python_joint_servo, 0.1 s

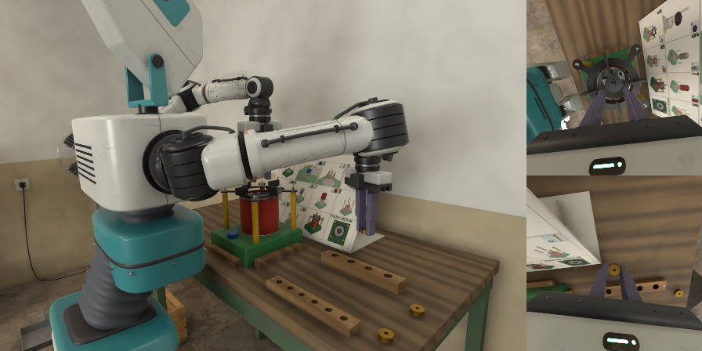R joints 102 38 -106 78 -79 84 54, 550 -244 87, 0 0 -100, -26 -97 0, 25. L joints 120 14 -96 94 118 -92 -17, 395 19 224, 1 5 -100, 100 -9 0, 43. Torso joints 320. Base. Camera -178 -694 398, 62 76 -18, 77 -64 -3
right.servo_j([1.784, 0.655, -1.847, 1.359, -1.376, 1.465, 0.934])
right.gripper.move(0.025)
left.servo_j([2.095, 0.242, -1.679, 1.645, 2.059, -1.611, -0.290])
left.gripper.move(0.043)
torso.move(0.320)
base.move(0.000, 0.000, 0.000)

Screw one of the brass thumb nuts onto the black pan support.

right.servo_j([1.868, 0.639, -1.816, 1.330, -1.325, 1.569, 0.924])
right.gripper.move(0.001)
left.servo_j([2.111, 0.366, -1.696, 1.749, 2.029, -1.670, -0.403])
